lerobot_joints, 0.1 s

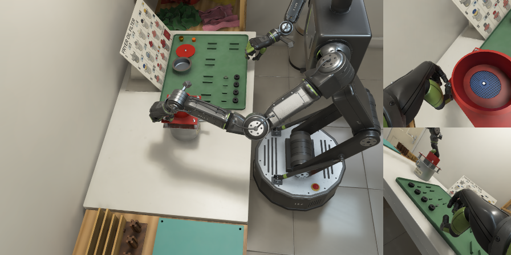R joints -3 75 -62 126 -79 -34 125, 316 -204 825, 49 29 -82, 71 41 57, 11, tips 17 29 106, 17 66 108, 7 43 74, -9 41 66, -21 39 59. L joints 56 28 -38 63 50 -66 -5, 661 239 910, -1 0 -100, -94 35 1, 3, tips 17 -33 107, 18 -58 109, 7 -43 71, -10 -41 63, -21 -39 57. Torso joints 446. Base. Camera 331 1073 2087, 15 -56 -82, -99 -12 -9
{"right_j1.pos": -3.2, "right_j2.pos": 75.2, "right_j3.pos": -61.6, "right_j4.pos": 125.7, "right_j5.pos": -78.9, "right_j6.pos": -34.3, "right_j7.pos": 124.6, "right_grip.pos": 11, "right_thumb_x.pos": 17.5, "right_thumb_y.pos": 28.9, "right_thumb_z.pos": 105.9, "right_index_x.pos": 17.4, "right_index_y.pos": 65.7, "right_index_z.pos": 107.7, "right_middle_x.pos": 6.7, "right_middle_y.pos": 43.4, "right_middle_z.pos": 73.7, "right_ring_x.pos": -9.5, "right_ring_y.pos": 40.5, "right_ring_z.pos": 66.2, "right_little_x.pos": -20.9, "right_little_y.pos": 39.0, "right_little_z.pos": 59.4, "left_j1.pos": 55.9, "left_j2.pos": 27.8, "left_j3.pos": -37.7, "left_j4.pos": 62.9, "left_j5.pos": 50.1, "left_j6.pos": -65.8, "left_j7.pos": -5.0, "left_grip.pos": 3, "left_thumb_x.pos": 17.5, "left_thumb_y.pos": -33.0, "left_thumb_z.pos": 106.8, "left_index_x.pos": 18.2, "left_index_y.pos": -58.1, "left_index_z.pos": 108.6, "left_middle_x.pos": 6.6, "left_middle_y.pos": -43.2, "left_middle_z.pos": 70.7, "left_ring_x.pos": -10.0, "left_ring_y.pos": -40.7, "left_ring_z.pos": 63.1, "left_little_x.pos": -21.2, "left_little_y.pos": -39.3, "left_little_z.pos": 57.2, "t1.pos": 446.3, "forward.pos": 0.0, "left.pos": 0.0, "turn_left.pos": 0.0}

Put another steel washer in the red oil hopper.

{"right_j1.pos": -3.2, "right_j2.pos": 75.2, "right_j3.pos": -61.6, "right_j4.pos": 125.7, "right_j5.pos": -78.8, "right_j6.pos": -34.3, "right_j7.pos": 124.6, "right_grip.pos": 11, "right_thumb_x.pos": 17.4, "right_thumb_y.pos": 28.9, "right_thumb_z.pos": 105.9, "right_index_x.pos": 17.2, "right_index_y.pos": 65.6, "right_index_z.pos": 107.6, "right_middle_x.pos": 6.7, "right_middle_y.pos": 43.4, "right_middle_z.pos": 73.8, "right_ring_x.pos": -9.5, "right_ring_y.pos": 40.6, "right_ring_z.pos": 66.2, "right_little_x.pos": -20.7, "right_little_y.pos": 39.0, "right_little_z.pos": 59.4, "left_j1.pos": 55.9, "left_j2.pos": 27.8, "left_j3.pos": -37.7, "left_j4.pos": 62.9, "left_j5.pos": 50.2, "left_j6.pos": -65.8, "left_j7.pos": -4.9, "left_grip.pos": 7, "left_thumb_x.pos": 17.5, "left_thumb_y.pos": -29.0, "left_thumb_z.pos": 107.8, "left_index_x.pos": 18.2, "left_index_y.pos": -61.1, "left_index_z.pos": 108.6, "left_middle_x.pos": 6.6, "left_middle_y.pos": -43.3, "left_middle_z.pos": 70.3, "left_ring_x.pos": -10.0, "left_ring_y.pos": -40.8, "left_ring_z.pos": 63.1, "left_little_x.pos": -20.8, "left_little_y.pos": -39.2, "left_little_z.pos": 57.2, "t1.pos": 446.3, "forward.pos": 0.0, "left.pos": -0.1, "turn_left.pos": 0.0}
